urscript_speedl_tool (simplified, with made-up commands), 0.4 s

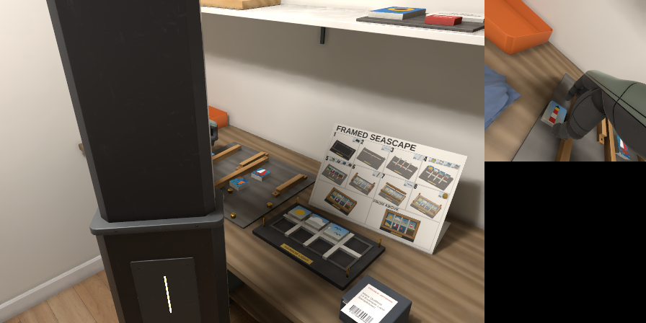R -184 710 1483, 0 100 -1, 68 0 73, 42, tips 19 15 149, 19 98 149, 8 52 90, -13 48 79. Base. Camera 782, -1 47 88, 100 3 0

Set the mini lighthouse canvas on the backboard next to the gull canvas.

speedl(in_tool([0.001, 0.000, 0.017, 0.00, 0.00, 0.00]), a=5)
rq_move(163)
set_thumb([0.000, 0.000, 0.000])
set_index([0.000, 0.000, 0.000])
set_middle([0.000, 0.000, 0.000])
set_ring([0.000, 0.000, 0.000])
set_base([0.000, 0.000, 0.000])
